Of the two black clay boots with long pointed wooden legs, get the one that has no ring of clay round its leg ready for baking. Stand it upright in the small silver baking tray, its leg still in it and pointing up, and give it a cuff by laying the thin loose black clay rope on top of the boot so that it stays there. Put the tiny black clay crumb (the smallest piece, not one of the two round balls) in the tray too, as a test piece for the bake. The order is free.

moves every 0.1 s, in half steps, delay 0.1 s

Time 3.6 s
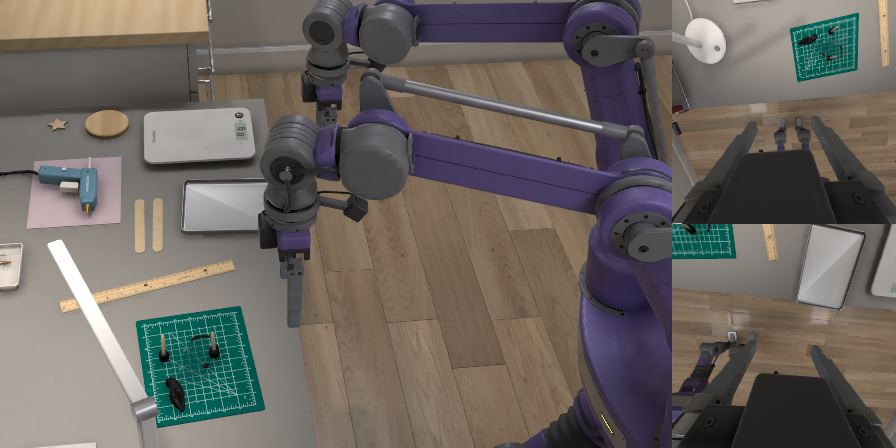C541 R504776615500600500486500599080e600690580 L493754505500600500486500599080e596698491

hold
R500492500 L498492501e500492500
R497476499e497476499 L497476499e500474500
R495460498e497458499 L496460500e501452497
R493452499500500500500e496448497 L495452498501500502500e501440497
R496454500e496446497 L496452500e504436498
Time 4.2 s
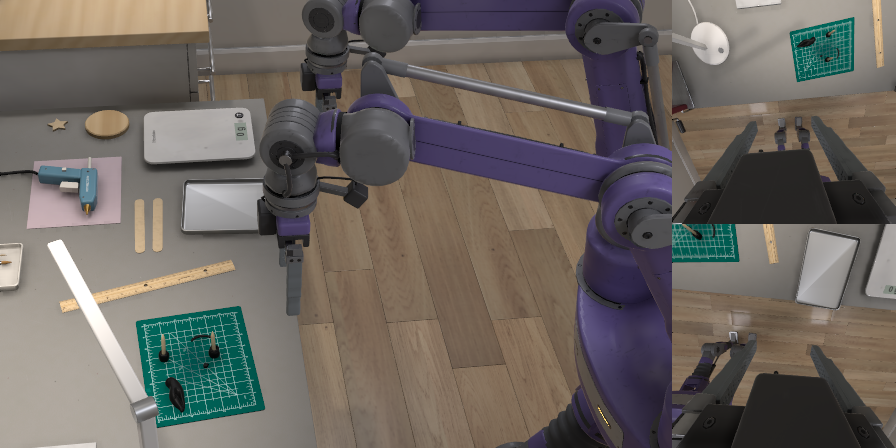C541 R503769615500600500486500599080e599686580 L493747505500600500486500599080e595693491

R500464500e496448497 L500462500e503438496
R505478502e495454498 L505480502499500498500e504444498
R508496502 L507500501
hold
R507502501
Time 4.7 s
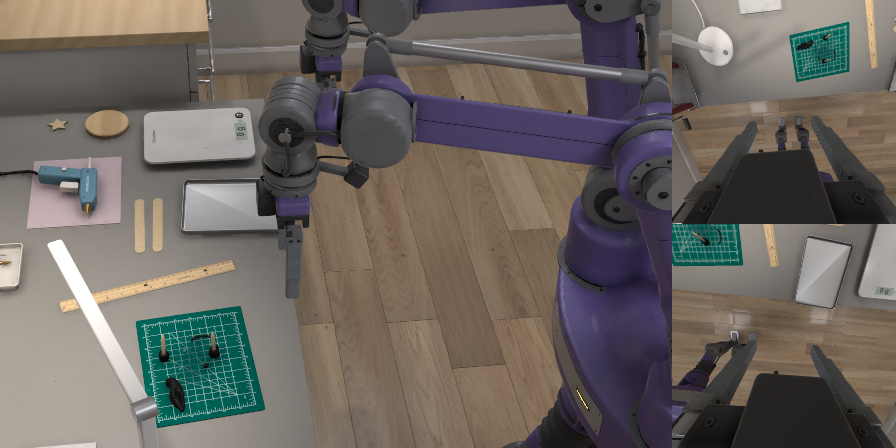C541 R503763615500600500486500599080e598673580 L493741504500600500486500599080e597678490

L505490502500500500500
hold
R491502496500502500465
R486510487500508500500
R482516478500516500500
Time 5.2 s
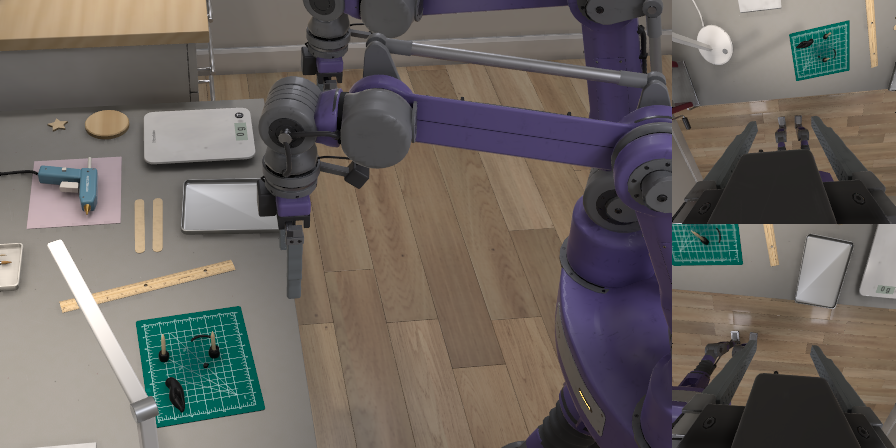C541 R503763614500600500488500599074e598674580 L493741505500600500486500599080e596679491

R472524465500526500500
R463532452500532500500
R457536448500534500500
R457538448500536500500
R459536449500536500500
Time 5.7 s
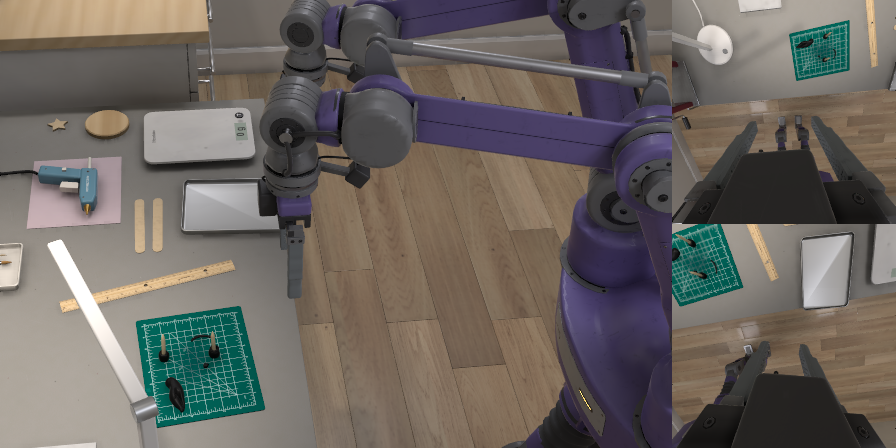C541 R494771603500600500515500599045e591676580 L493741505500600500486500599080e596679491

R459536449500536500500
R459536449498536501500 L500500500
R459536449498536501500
R457536448500536500500
R457536448500536500500
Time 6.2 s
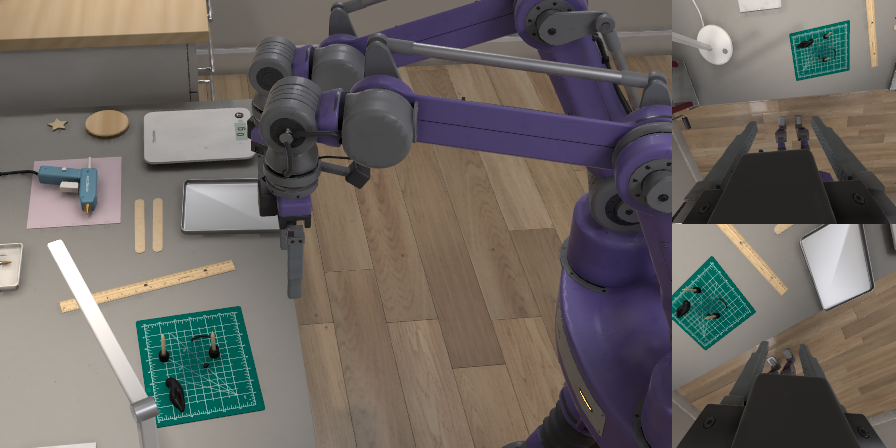C541 R483781589500600500548500587045e579681578 L493741505500600500486500599080e596679491

R459536449500536500500
R459536449500536500500
R459536449499536503500
R459536449499536503500
R458536447500536500500
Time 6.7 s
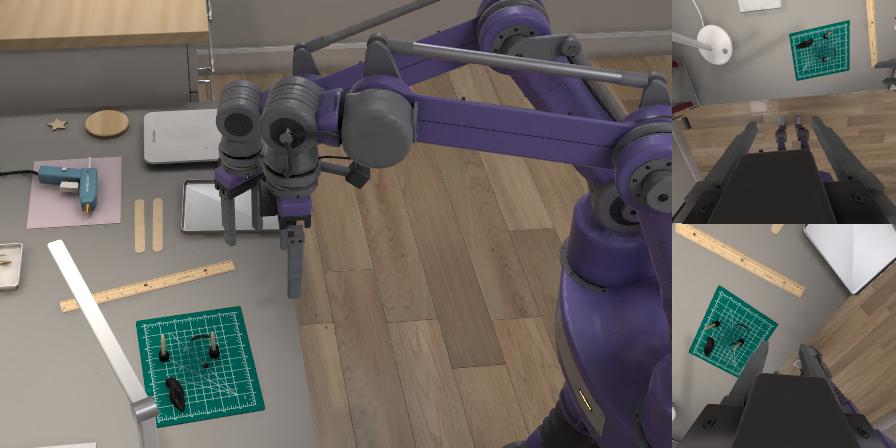C541 R471792574500600500576500565045e567689574 L493741505500600500486500599080e596679491

R457536448500536500500
R458536450498536501500
R460536451498536501500
R465540455500536500500
R469546460500532500500
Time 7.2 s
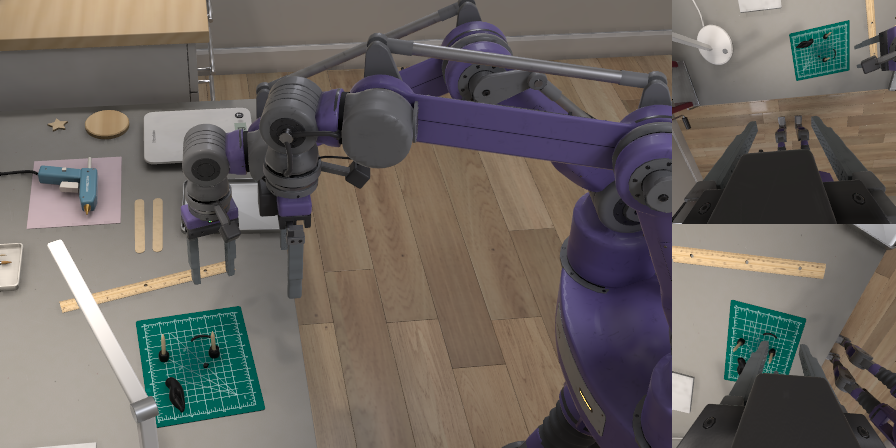C541 R460802560501600500594500535045e556701569 L493741505500600500486500599080e596679491

R474562468500522500500
R481572476501512502500
R489562488
R498542496498500501500
R500520500
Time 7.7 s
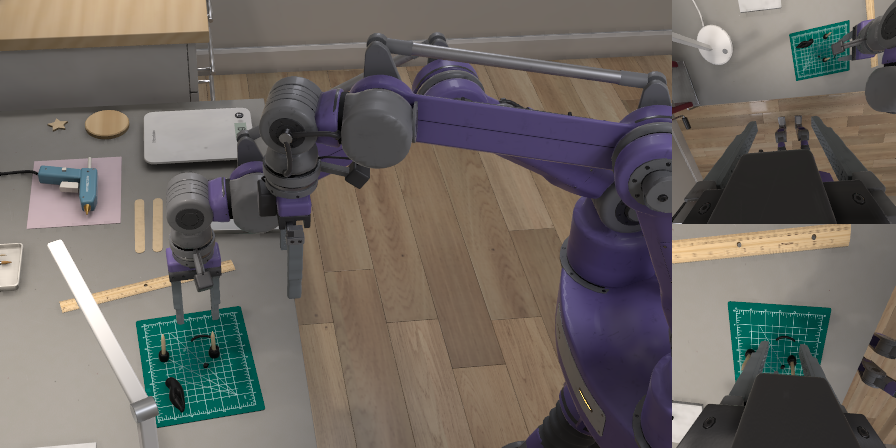C541 R455819554500600500598500521045e547714565 L493741505500600500486500599080e596679491

hold
hold
R503514501
R505528502500498500500
R504532503
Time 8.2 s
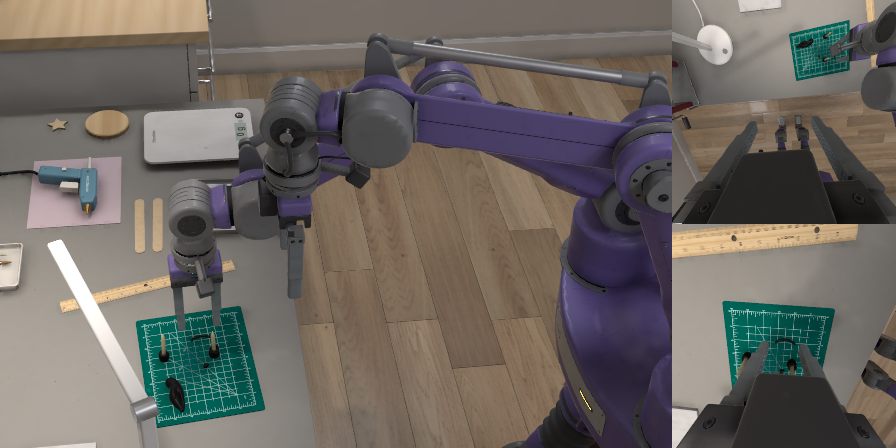C541 R455822554500600500598500522045e546715565 L493741505500600500486500599080e596679491

R503530501
R502524499
R500518500
hold
hold
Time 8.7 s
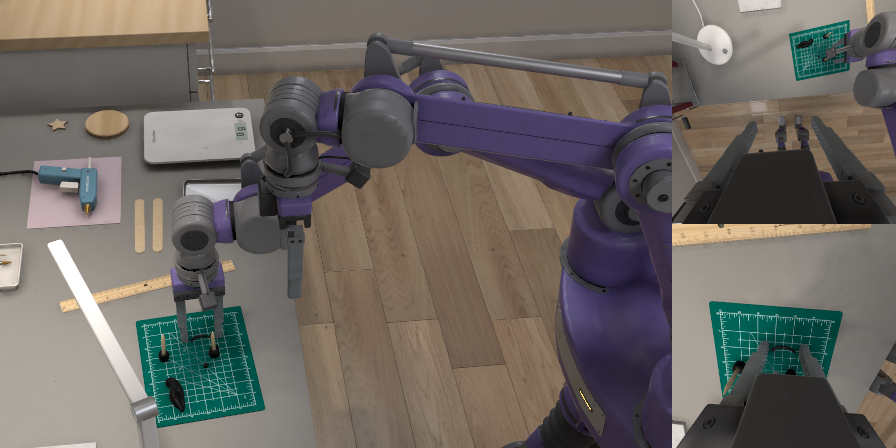C541 R456829554500600500598500522045e545719565 L493741505500600500486500599080e596679491

R500500500
hold
R500500500500500500472
hold
hold
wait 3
